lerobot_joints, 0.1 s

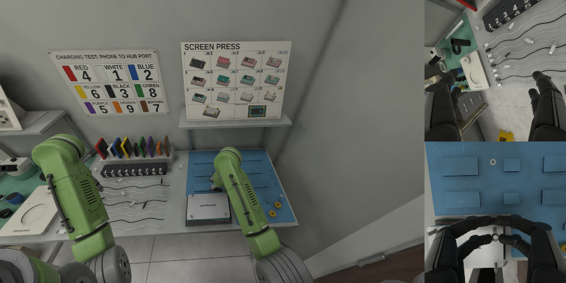R joints -24 -22 84 50 38 -124 151, 504 -31 91, 23 1 -97, 9 -100 1, 4, tips 18 -12 129, 18 8 128, -18 13 130, -18 -13 131. L joints 33 -26 91 68 114 133 161, 417 505 223, 19 47 -86, -26 -82 -50, 126, tips 18 74 147, 18 -74 146, -18 -74 146, -18 74 147. Torso joints 669. Base. Camera 116 5 722, 74 3 -68, 4 -100 0
{"right_j1.pos": -24.0, "right_j2.pos": -22.0, "right_j3.pos": 84.2, "right_j4.pos": 50.5, "right_j5.pos": 38.4, "right_j6.pos": -124.0, "right_j7.pos": 150.8, "right_grip.pos": 3, "right_thumb_x.pos": 18.4, "right_thumb_y.pos": -11.6, "right_thumb_z.pos": 128.8, "right_index_x.pos": 18.4, "right_index_y.pos": 8.2, "right_index_z.pos": 128.0, "right_middle_x.pos": -18.4, "right_middle_y.pos": 13.0, "right_middle_z.pos": 130.5, "right_ring_x.pos": -18.4, "right_ring_y.pos": -13.3, "right_ring_z.pos": 130.6, "left_j1.pos": 33.4, "left_j2.pos": -26.4, "left_j3.pos": 90.5, "left_j4.pos": 67.8, "left_j5.pos": 113.7, "left_j6.pos": 133.3, "left_j7.pos": 160.9, "left_grip.pos": 100, "left_thumb_x.pos": 18.4, "left_thumb_y.pos": 74.1, "left_thumb_z.pos": 146.6, "left_index_x.pos": 18.4, "left_index_y.pos": -73.9, "left_index_z.pos": 146.4, "left_middle_x.pos": -18.4, "left_middle_y.pos": -74.3, "left_middle_z.pos": 146.5, "left_ring_x.pos": -18.4, "left_ring_y.pos": 74.0, "left_ring_z.pos": 146.6, "t1.pos": 669.1, "forward.pos": 0.0, "left.pos": 0.0, "turn_left.pos": 0.0}

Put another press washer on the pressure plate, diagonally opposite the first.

{"right_j1.pos": -24.1, "right_j2.pos": -22.4, "right_j3.pos": 83.4, "right_j4.pos": 51.3, "right_j5.pos": 37.9, "right_j6.pos": -122.7, "right_j7.pos": 149.8, "right_grip.pos": 3, "right_thumb_x.pos": 18.4, "right_thumb_y.pos": -11.5, "right_thumb_z.pos": 128.7, "right_index_x.pos": 18.4, "right_index_y.pos": 8.0, "right_index_z.pos": 127.7, "right_middle_x.pos": -18.4, "right_middle_y.pos": 7.2, "right_middle_z.pos": 127.5, "right_ring_x.pos": -18.4, "right_ring_y.pos": -8.1, "right_ring_z.pos": 128.2, "left_j1.pos": 33.4, "left_j2.pos": -26.4, "left_j3.pos": 90.5, "left_j4.pos": 67.8, "left_j5.pos": 113.7, "left_j6.pos": 133.3, "left_j7.pos": 160.9, "left_grip.pos": 100, "left_thumb_x.pos": 18.4, "left_thumb_y.pos": 74.0, "left_thumb_z.pos": 146.6, "left_index_x.pos": 18.4, "left_index_y.pos": -73.7, "left_index_z.pos": 146.5, "left_middle_x.pos": -18.4, "left_middle_y.pos": -74.1, "left_middle_z.pos": 146.5, "left_ring_x.pos": -18.4, "left_ring_y.pos": 74.1, "left_ring_z.pos": 146.5, "t1.pos": 669.1, "forward.pos": -0.1, "left.pos": 0.0, "turn_left.pos": 0.0}
